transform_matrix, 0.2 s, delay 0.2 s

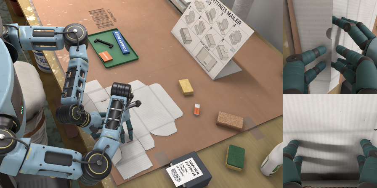R 469 -32 14, 0 0 -100, 23 -97 0, 112, tips 19 -66 131, 19 66 131, -19 66 131, -19 -67 131. L 407 -50 54, 61 15 -78, 75 19 63, 16, tips 19 18 131, 19 -14 129, -19 -16 129, -19 18 131. Base. Camera 270 -739 1061, 24 62 -75, 96 -28 8
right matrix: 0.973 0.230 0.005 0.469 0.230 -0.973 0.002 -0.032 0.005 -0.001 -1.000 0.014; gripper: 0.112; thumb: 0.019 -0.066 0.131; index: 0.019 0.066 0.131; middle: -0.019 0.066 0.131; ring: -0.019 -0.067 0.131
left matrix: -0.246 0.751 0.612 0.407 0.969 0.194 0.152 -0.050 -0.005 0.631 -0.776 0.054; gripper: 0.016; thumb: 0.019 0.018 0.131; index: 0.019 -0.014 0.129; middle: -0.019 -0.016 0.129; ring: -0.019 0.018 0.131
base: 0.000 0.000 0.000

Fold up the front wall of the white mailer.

right matrix: 0.972 0.234 -0.002 0.467 0.234 -0.972 0.003 -0.032 -0.001 -0.003 -1.000 0.006; gripper: 0.101; thumb: 0.019 -0.064 0.133; index: 0.019 0.060 0.134; middle: -0.019 0.060 0.133; ring: -0.019 -0.062 0.133
left matrix: -0.247 0.752 0.611 0.409 0.969 0.195 0.151 -0.049 -0.005 0.630 -0.777 0.050; gripper: 0.031; thumb: 0.019 0.020 0.131; index: 0.019 -0.027 0.133; middle: -0.019 -0.024 0.132; ring: -0.019 0.020 0.131
